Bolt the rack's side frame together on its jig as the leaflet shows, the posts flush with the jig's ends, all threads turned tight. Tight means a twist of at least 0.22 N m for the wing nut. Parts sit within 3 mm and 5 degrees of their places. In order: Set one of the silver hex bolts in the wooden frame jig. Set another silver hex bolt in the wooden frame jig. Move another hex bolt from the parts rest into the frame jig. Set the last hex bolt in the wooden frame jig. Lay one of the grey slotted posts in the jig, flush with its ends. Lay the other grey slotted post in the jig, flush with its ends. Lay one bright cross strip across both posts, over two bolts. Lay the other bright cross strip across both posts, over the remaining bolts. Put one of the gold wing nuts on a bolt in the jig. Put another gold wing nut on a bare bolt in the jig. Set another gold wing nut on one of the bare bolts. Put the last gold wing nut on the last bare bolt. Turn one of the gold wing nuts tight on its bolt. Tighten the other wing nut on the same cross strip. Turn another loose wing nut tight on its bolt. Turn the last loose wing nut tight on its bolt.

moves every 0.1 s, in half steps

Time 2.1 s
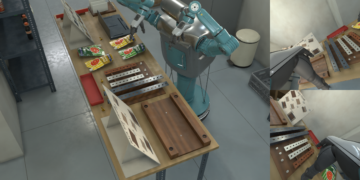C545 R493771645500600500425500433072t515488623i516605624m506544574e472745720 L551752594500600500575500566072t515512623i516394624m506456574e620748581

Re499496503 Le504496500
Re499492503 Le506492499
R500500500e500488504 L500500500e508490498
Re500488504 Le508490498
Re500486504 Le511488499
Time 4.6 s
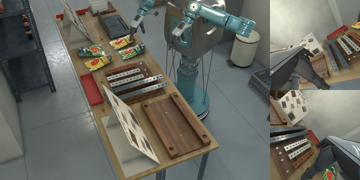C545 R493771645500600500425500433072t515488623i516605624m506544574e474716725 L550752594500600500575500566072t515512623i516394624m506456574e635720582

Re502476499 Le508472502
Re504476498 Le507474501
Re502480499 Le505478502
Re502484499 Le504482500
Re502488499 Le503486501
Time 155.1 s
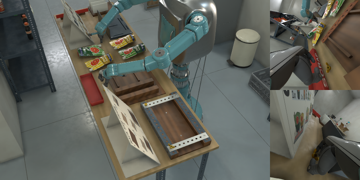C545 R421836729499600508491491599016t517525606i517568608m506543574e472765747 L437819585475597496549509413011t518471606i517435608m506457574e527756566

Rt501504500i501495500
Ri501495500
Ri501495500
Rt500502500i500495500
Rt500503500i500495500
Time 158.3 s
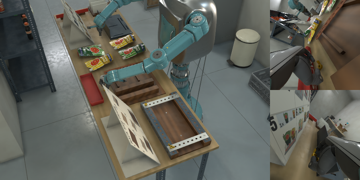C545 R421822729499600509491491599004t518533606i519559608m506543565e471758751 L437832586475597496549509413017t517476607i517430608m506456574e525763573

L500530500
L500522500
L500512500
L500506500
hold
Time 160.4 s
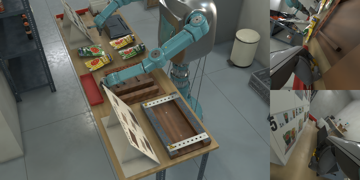C545 R421822730499600509491491599004t518533606i519559608m506543565e471758751 L437836586475597495549509413004t518468606i518441608m506456570e523765578

Lm500500497
Lm500500497
Lt499500500i500503499
hold
Lm500500501
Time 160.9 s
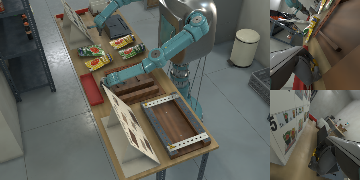C545 R421822730499600509491491599004t518533606i519559608m506543565e471758751 L437836586475597496549509413004t518468606i518441608m506456566e523765578

hold
hold
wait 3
L502502499
hold
hold
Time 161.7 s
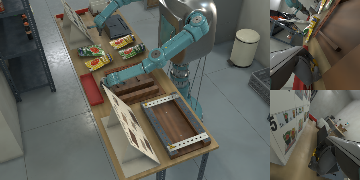C545 R421822730499600509491491599004t518533606i519559608m506543565e471758751 L437836586475597496549509413004t517468606i518441608m506456567e523765578

hold
R503486494500492500500 L499494498i501504498m500500501
R508472485500482500500 L499484498t500499499
R515464469500472500500 L500470500t500498499m500500499
R525466453500464500500 L502458499t500499500i500503499m500500499e512474462
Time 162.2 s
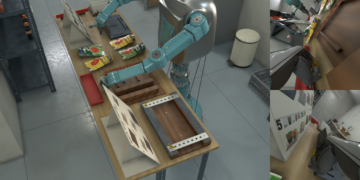C545 R422817726498600508479491597004t518533606i519559608m506543565e471756754 L437833586475597495549509413004t517468606i519442608m506456568e524764575

R535470434500456500500 L508442494e520462448
R543474418500448500500 L520430487m500500501e531456434
R547478409500444500500 L548424470i501503498e556452414
R549480408500442500500 L570426456e571450408
R549484408499444498500e487494475 L571446458
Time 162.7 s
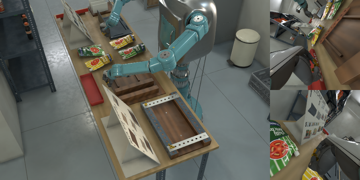C545 R432811707494600507441491580004t518533606i519559608m506543565e470755752 L444817582474597495549508413004t517468607i518441608m506456568e536752556

R547488409499444498500e486494469 L556470468502502499500
R545492410500444500500e487498466 L536490479t500499499
R547492409500442500500e487500464 L521496484
R549494408499442498500e488500461 L512500493m500500499
R546494408499444498500e489500458
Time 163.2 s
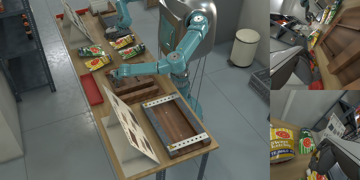C545 R446808681492600503407491535004t518533606i519559608m506543565e466754742 L455811575474597496548509413004t517468607i519441608m506456568e545749548

R546496408500444500500e490498456
R546498412500446500500e491498457
R538498430500456500500e493498465
R526498450499468498500 L500500500
R515498469497480499500
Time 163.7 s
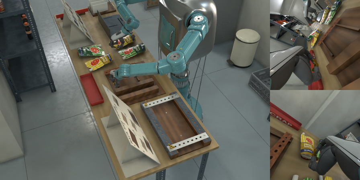C545 R457807660491600500401491493004t518533606i519559608m506543565e464754732 L455811575475597496548509413004t517468607i519441608m506456567e545749548

R508500482498488501500
R504500491500494500500
hold
R500500500
hold
B500501500
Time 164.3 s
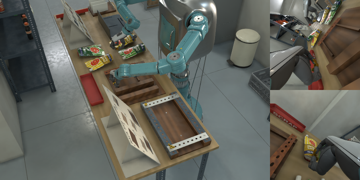C545 R458807658491600499401491487004t518533606i519559608m506543565e464754731 L455811575475597496548509413004t517468607i519441608m506456567e545749548

B499504500
B496511500
B493518500
B490526501
B487533501
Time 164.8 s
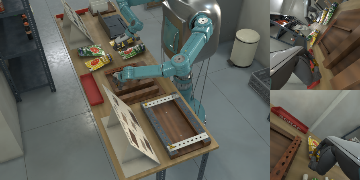C545 R463807652491600499401491487004t518533606i519559608m506543565e470754725 L461811569475597496548509413004t517468607i519441608m506456567e551749542

B485539501
B483545500
B481551500
B480555501
B478558501
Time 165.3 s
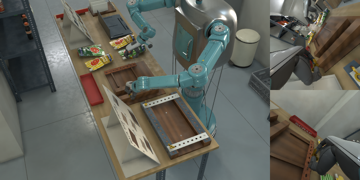C545 R485807629491600499401491487004t518533606i519559608m506543565e488754705 L482811546475597496549509413004t517468607i519441608m506456567e570749522

B477561501
B476564501
B476565501
B476565501
B476565501
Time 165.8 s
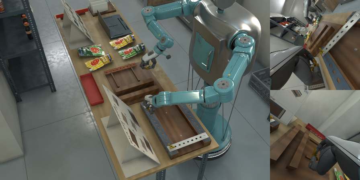C545 R508807604491600499401491486004t518533606i519559608m506543565e514754677 L506811521475597496549509413004t517468607i519441608m506456567e596749495

B476563501
B477561501
B478558501
B479554501
B481549501
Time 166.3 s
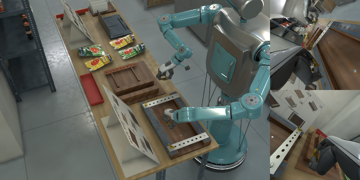C545 R533807577491600499401491486004t518533606i519559608m506543565e538754651 L531811494475597496549509413004t517468607i519441608m506456567e621749469

B484544501
Lt500498498i500503499 B486538501
B488531500
B491524500
B494517500
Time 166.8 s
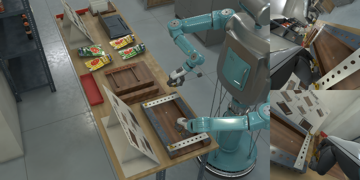C545 R547807562491600499401491486004t518533606i519559608m506543565e553754636 L546811479474597496549509413004t517467606i518441609m506456567e636749454

Lt500499499 B497510500
Lm500500501
hold
hold
hold
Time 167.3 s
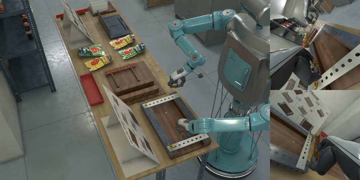C545 R549807560491600499401491486004t518533606i519559608m506543565e554754634 L547811477475597495549509413004t517468606i518441609m506456568e637749452

hold
R503520501
R505540504
R506548506500502500500
R506544506
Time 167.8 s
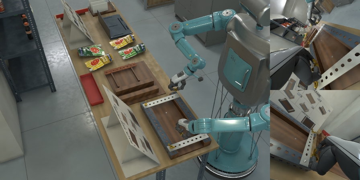C545 R550813561491600499401491486004t518533606i519559608m506543565e555758634 L547811477475597495549509413004t517468606i518441609m506456568e637749452

R504532503
R503520501
R501510502
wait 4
R500500500
hold
hold
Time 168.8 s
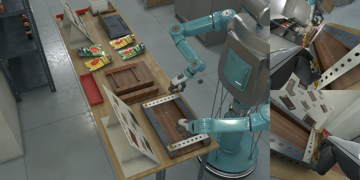C545 R550818562491600499401491487004t518533606i519559608m506543565e556760634 L547811477475597496549509413004t517468606i518441609m506456568e637749452

R502510495
R504518491
R504518491e501504488
R503514496
R500510500
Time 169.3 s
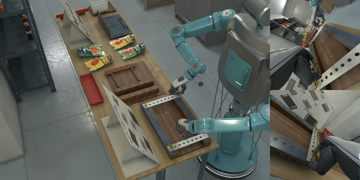C545 R551822560491600499401491486004t518533606i519559608m506543565e557762632 L547811477475597495549509413004t517468606i518441609m506456568e637749452

R500506500t498502498i500496499m500501500
R500504500
R500504500
hold
hold
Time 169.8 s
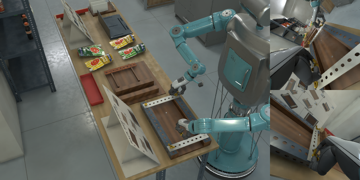C545 R551823560491600499401491487004t517533606i518559609m506544565e557762632 L547811477475597496549509413004t517468606i518441609m506456568e637749452

hold
Rt500501500i500498499
Rt500499500i500499500
Ri500501500
Rt500498500i500502500
Rt500498500i500502500 Lt499500500
Rt500497500i500503500
Ri500503500
Rt500499500i499504499m500500502
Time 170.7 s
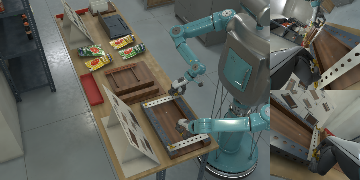C545 R551823560491600499401491487010t517529606i518564609m506544565e557762632 L547811477475597496549509413004t517468606i518441608m506456568e637749452

Ri499502499m500499505
Rt501500500m500499507
Rm500500506
Rm500500504
Rm500500503
Ri500499500
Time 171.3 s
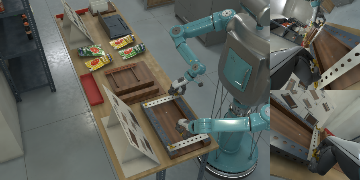C545 R551823560491600499401491487011t517529606i517566608m506543574e557762632 L547811477475597496549509413004t517468606i518441608m506456568e637749452

hold
R500490500 L510500502500496500500
R500470500 L530502505500490500500
R503454496500492500500 L551504507500482500500
R506448490501478502500 L571504510500476500500
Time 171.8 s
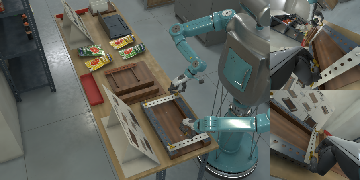C545 R551816560491600499402491482010t517529606i517565608m506543574e556760633 L555812478475597493557509419004t517468606i518441608m506456568e644747448

R508452477499466503500e489464508 L584508514500472500500
R514462463499460503500e488466499 L593514516500470500500
R519470454499458503500e492474493 L594518518502470499500t501498499i501504498
R525472444497452504500e493478488 L576516516502474499500m500500499
R528476433497444504500e494478485 L554518512502480499500t500497498m500499498
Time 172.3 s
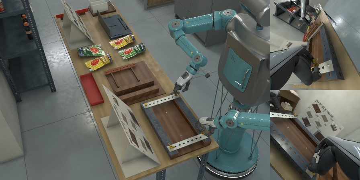C545 R555808550490599494414488450010t517529606i517565608m506543574e554752632 L576815482477597487575509434004t518468607i518441608m506456567e663742442

R529482428497442504500e494480480 L530518505500486500500
R529486426496442502500e495482478 L514514501500492500500m500499498
R530492425496440502500e496484475 L504510500t500499499
R529492426495442503500e496482471 L500506500500498500500
R524494439494452501500
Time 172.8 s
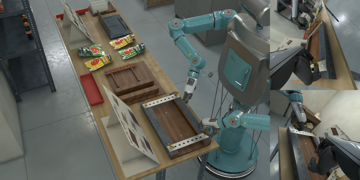C545 R564804528492599486456484412010t517529606i517565608m506543574e553747625 L580819482478597486579509440004t517467606i518441608m506455565e667745441

R518496457496464500500
R512500471497478499500 L500498500
R506500481499486498500
R504500491
R501500497500498500500
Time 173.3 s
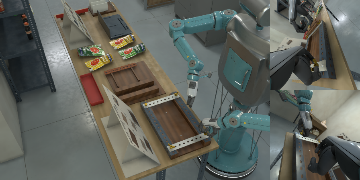C545 R566804522495599484471483406010t517529606i517565608m506543574e552745621 L580818482478597486579509440004t517467606i518441608m506455565e667745441

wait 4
L499500503
hold
hold
hold
L502508504499500503500
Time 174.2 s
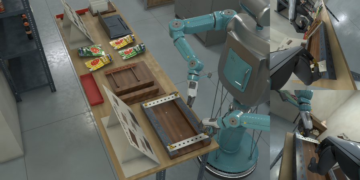C545 R566804522495599484471483406010t517529606i517565608m506543574e552745621 L580818483478597486579509440004t517467606i518441608m506455565e667746441

L502516508498500505500
L504516507498500505500
L502512504
L500508500
L500506500
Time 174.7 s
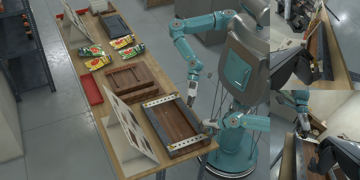C545 R566804522495599484471483406010t517529606i517565608m506543574e552745621 L580822484475596485579511440004t517467606i518441608m506455565e667749442

L500504500
L500504500
hold
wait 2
Lt500499500i500501500
Lt500501500i500499500
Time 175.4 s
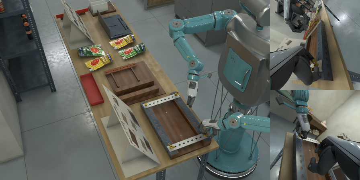C545 R566804522495599484471483406010t517529606i517565608m506543574e552745621 L580822484475596485579511440004t517467606i518441609m506455565e667749442

Lt500502500i500499500
Lt500503500i500498500
Lt500503500i500498500
Lt500504500i500496499
Lt500502500i500495499m500501502
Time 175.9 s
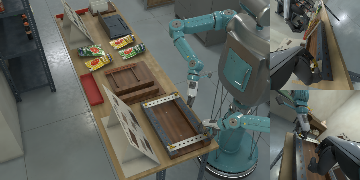C545 R566804522495599484471483406010t517529606i517565608m506543574e552745621 L580822484475596485579511440011t517472606i518437608m506455565e667749442

Lt500499500i499497499m500501505
Lm500501507
Lt500499500m500500506
Lm500500504
hold
Lm500500502
hold
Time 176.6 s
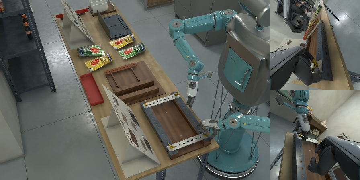C545 R566804522495599484471483406010t517529606i517565608m506543574e552745621 L580822484475596485579511440011t517471606i517435608m506457573e667749442

L500498500
L500488500
L500474500
L501458502
L501450502
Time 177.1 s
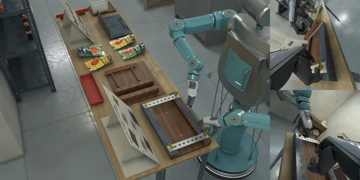C545 R566804522495599484471483406010t517529606i517565608m506543574e552745621 L580816484475596485579511440011t517471606i517435608m506457574e668747441

L500452500
L499460498e505476497
L500470500e504482498
L500482500e502490499
L500492500e500496500
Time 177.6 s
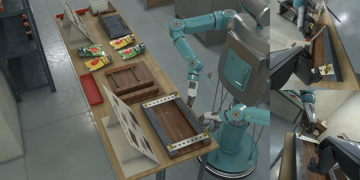C545 R566804522495599484471483406010t517529606i517565608m506543574e552745621 L580808484475596485579511440011t517471606i517435608m506457574e670742441

hold
hold
hold
Lt504498501i500497502m500500501
Lt525486502i498479509m499499515
Lt542468495i502450506m497470546
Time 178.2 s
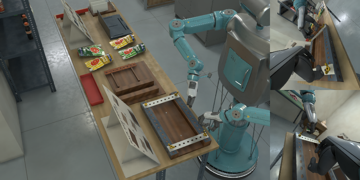C545 R566804522495599484471483406010t517529606i517565608m506543574e553745621 L580808484475596485579511440010t533464609i516422615m506457585e670741441

Lt543452482i508433490m497417543
Lt522445470i507450484m499399513
Lt499454470i508473484m501425485
Lt490472480i504490491
Lt495490491i502499499m500494494
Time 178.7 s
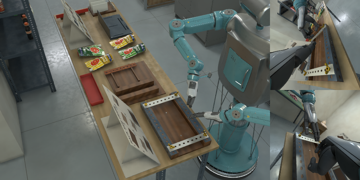C545 R566804522495599484471483406010t517529606i517565608m506543574e553745621 L580808484475596485579511440029t562399574i526358599m504353608e670741441

Lt497506505i494522518m499520512
Lt492522514i491555529m499567515
Lt481536513i492580522m501595483
Lt469543502i498571507m503577457
Lt471536494i501541497m502536457
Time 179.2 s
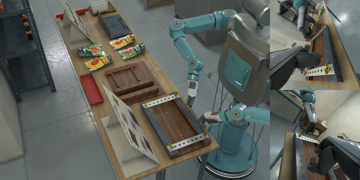C545 R566804522495599484471483406010t517529606i517565608m506543574e553745621 L580808484475596485579511440000t537438586i517442627m505454590e670741441

Lm501508479
Lt491510498i500505498m500502493
Lt494502497m500500495
Rt504502501i500503501m500500501 Lt497501497
Rt525514503i498519508m499501514 Lt498500497
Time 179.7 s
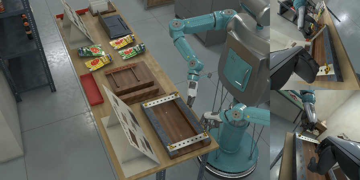C545 R566804522495599484471483406010t520530607i517567609m506543575e553745621 L580808484475596485579511440000t522457583i518454624m506456575e670741441

Rt542532496i498547507m497530546
Rt543548482i507562495m497582544 Lt499499498i500498501
Rt522555470i509551486m499601514 Li500498501
Rt499546470i508529485m501576485
Rt487529479i505511491m501532482
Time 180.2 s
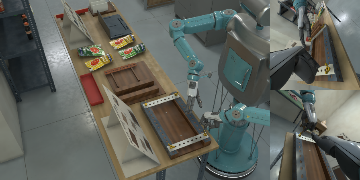C545 R566804522495599484471483406030t566596578i524638603m504645611e553745621 L580808484475596485579511440000t521456580i518453624m506456575e670741441

Rt492511491i501500500m500507494
Rt495495504i495478517m499480512
Rt494478513i491445527m499432515
Rt484464513i493422520m501404483
Rt472456503i498435506m503423456
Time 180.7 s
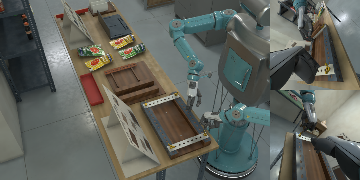C545 R566804522495599484471483406000t547576587i516574629m505561611e553745621 L580808484475596485579511440000t521456580i518452624m506456575e670741441

Rt472463496i501465498m502465457
Rt481477494i500491498
Rt489488498i500496499m501498493
Rt495497497m500500495
R500506500t498498499 L498500501502494499500
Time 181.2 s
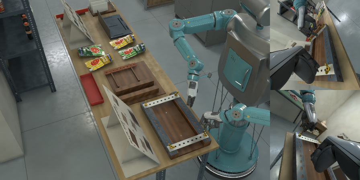C545 R566804522495599484471483406000t523545583i517549625m506543576e553745621 L580808484475596485579511440000t521456580i518452624m506456575e670741441

R500518500t499499498 L497502499504486498500
R498534501 L497504499506478499500
R498546501t499500498 L496504500508470498500
R499550503t499500499 L494506501512460498500
R499544503 L494508501515452499500
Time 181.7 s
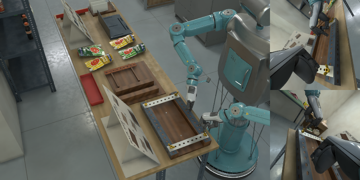C545 R566813523495599484471483406000t522544580i517548625m506544575e554752621 L580809484480597486591513460000t521456580i518452625m506456575e669745441

R498534501 L494508501515446499500
R498522501 L493508499516444500500
R500512500 L493510499515444503500
R500504500 L495510498516444505500e478528510
Re499496498 L496508500514452506500e479520507
